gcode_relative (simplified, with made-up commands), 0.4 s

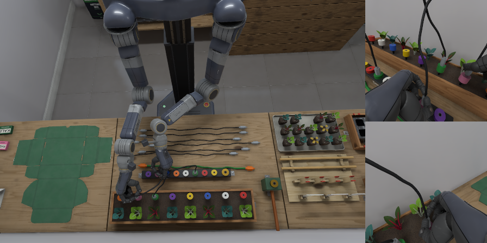R 709 -199 134, 52 49 -70, 69 -72 1, 0, tips 19 36 105, 19 55 107, 6 44 68, -10 41 60, -22 40 54. L 598 -127 69, 51 -49 -70, -70 -71 -1, 0, tips 19 -36 105, 19 -56 107, 6 -44 64, -10 -41 57, -21 -41 52. Base. Camera 760 55 1143, -37 -4 -93, 2 100 -5

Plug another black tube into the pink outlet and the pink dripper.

T1 G91 G1 X0.9 Y2.5 Z-8.0 A0.0 B0.0 C0.0 S0.4
T1 M100 (thumb) 0.4 1.2 -0.6
T1 M100 (index) 0.7 -1.0 -0.8
T1 M100 (middle) 0.0 0.2 1.1
T1 M100 (little) 0.3 -0.4 1.0
T2 G91 G1 X-0.4 Y-0.2 Z-8.2 A-0.3 B-0.3 C-0.1 S0.4
T2 M100 (thumb) -0.4 -3.2 -1.9
T2 M100 (index) 0.7 3.0 -1.7
T2 M100 (middle) 0.0 -1.2 -1.0
T2 M100 (ring) 0.1 -1.3 -0.8
T2 M100 (little) -0.5 -1.2 -1.0
